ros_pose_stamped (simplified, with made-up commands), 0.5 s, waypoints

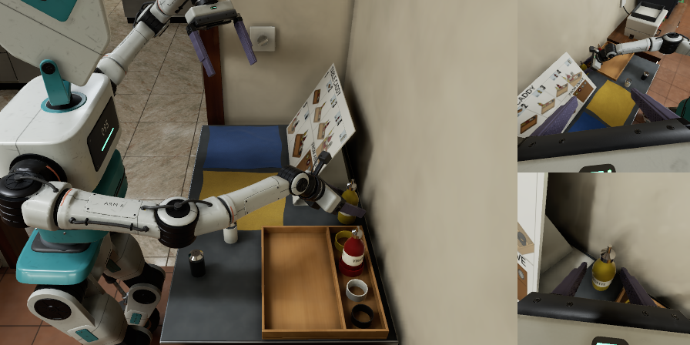R 774 14 60, 67 39 -64, 50 -86 0, 80. L 449 203 388, 38 -52 -76, -77 -64 5, 128. Base. Camera 534 -893 885, -1 79 -62, 100 1 -1
right_pose: {position: {x: 0.7743, y: 0.0140, z: 0.0603}, orientation: {x: -0.874, y: -0.236, z: -0.410, w: 0.110}}
right_gripper: {position: 0.0801}
left_pose: {position: {x: 0.4486, y: 0.2035, z: 0.3878}, orientation: {x: 0.854, y: -0.390, z: 0.301, w: 0.165}}
left_gripper: {position: 0.1280}
base: {forward: 0.0000, left: 0.0000, turn_left: 0.000}

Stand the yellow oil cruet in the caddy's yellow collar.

right_pose: {position: {x: 0.7762, y: 0.0161, z: 0.0583}, orientation: {x: -0.874, y: -0.236, z: -0.410, w: 0.110}}
right_gripper: {position: 0.0401}
left_pose: {position: {x: 0.4493, y: 0.2038, z: 0.3879}, orientation: {x: 0.855, y: -0.390, z: 0.299, w: 0.167}}
base: {forward: -0.0005, left: 0.0000, turn_left: 0.000}
